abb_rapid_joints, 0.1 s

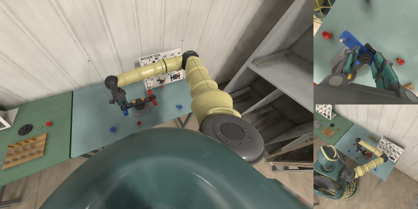R joints 76 39 87 115 76 85 150, 624 -62 128, 0 0 -100, 96 30 0, 44. Torso joints 827. Base. Head -33 57. Camera 110 -39 803, 46 -30 -84, -54 -84 0
MoveAbsJ [76.5,38.9,87.4,115.4,75.7,84.7,150.3], vmax, fine, tool0;
g_MoveTo 43.8;
Set_torso [827.4];
Set_base [0.0,0.0,0.0];
Set_head [-32.8,56.6];

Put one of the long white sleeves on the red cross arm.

MoveAbsJ [78.3,39.2,88.0,115.5,77.8,85.5,147.2], vmax, fine, tool0;
Set_base [-0.1,0.0,0.0];
